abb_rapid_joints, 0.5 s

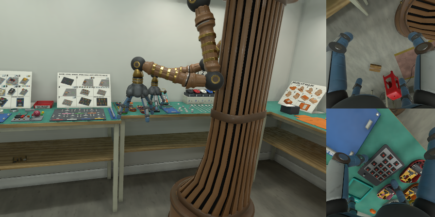R joints -5 33 -50 57 25 -81 -17, 634 95 811, 0 0 -100, 44 90 0, 102, tips 0 -61 179, 146 0 157, 0 61 179, -146 0 157. L joints 11 -25 41 124 17 -104 45, 199 538 915, 0 0 -100, 0 -100 0, 195, tips 0 110 179, 110 0 179, 0 -110 179, -110 0 179. Torso joints 580. Base. Camera -855 1211 1276, 75 -62 -25, -62 -78 7
T_ROB_R: MoveAbsJ [-5.3,33.1,-50.3,57.4,25.3,-80.9,-17.4], vmax, fine, tool0;
T_ROB_R: g_MoveTo 101.9;
T_ROB_R: Set_thumb [0.0,-60.8,178.8];
T_ROB_R: Set_index [146.1,0.0,157.2];
T_ROB_R: Set_middle [0.4,60.7,178.9];
T_ROB_R: Set_ring [-146.1,0.0,157.2];
T_ROB_L: MoveAbsJ [10.9,-25.1,41.1,123.8,16.7,-103.7,44.8], vmax, fine, tool0;
T_ROB_L: g_MoveTo 195.4;
T_ROB_L: Set_thumb [0.0,109.8,178.8];
T_ROB_L: Set_index [109.8,0.0,178.8];
T_ROB_L: Set_middle [0.0,-109.8,178.8];
T_ROB_L: Set_ring [-109.8,0.0,178.8];
Set_torso [579.7];
Set_base [0.0,0.0,0.0];

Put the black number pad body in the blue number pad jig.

T_ROB_R: MoveAbsJ [-6.5,33.4,-49.9,54.3,25.6,-78.3,-17.6], vmax, fine, tool0;
T_ROB_R: g_MoveTo 102.2;
T_ROB_R: Set_thumb [0.0,-61.0,178.8];
T_ROB_R: Set_index [146.1,0.0,157.1];
T_ROB_R: Set_middle [0.5,60.8,178.8];
T_ROB_R: Set_ring [-146.2,0.0,157.1];
Set_base [-0.1,0.0,0.0];
